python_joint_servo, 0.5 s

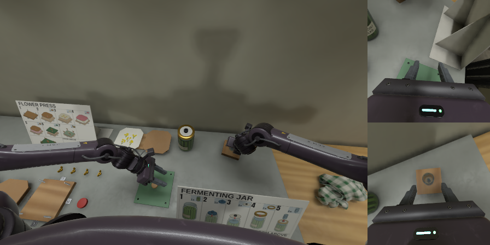R joints 62 51 -90 102 -52 -47 -37, 524 -232 952, 47 -14 -87, -29 -96 0, 64. L joints 69 68 -113 116 -28 12 -123, 318 117 959, -7 -69 -72, -94 -20 28, 50. Torso joints 888. Base. Head 6 50. Camera 133 8 1594, 63 6 -77, 10 -100 0
right.servo_j([1.088, 0.893, -1.577, 1.775, -0.915, -0.812, -0.643])
right.gripper.move(0.064)
left.servo_j([1.211, 1.181, -1.981, 2.029, -0.495, 0.210, -2.147])
left.gripper.move(0.050)
torso.move(0.888)
base.move(0.000, 0.000, 0.000)
head.move(0.099, 0.880)

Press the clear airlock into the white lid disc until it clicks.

right.servo_j([1.088, 0.890, -1.578, 1.770, -0.911, -0.810, -0.648])
left.servo_j([0.955, 1.344, -2.117, 2.284, -0.197, -0.279, -2.324])
head.move(0.100, 0.877)
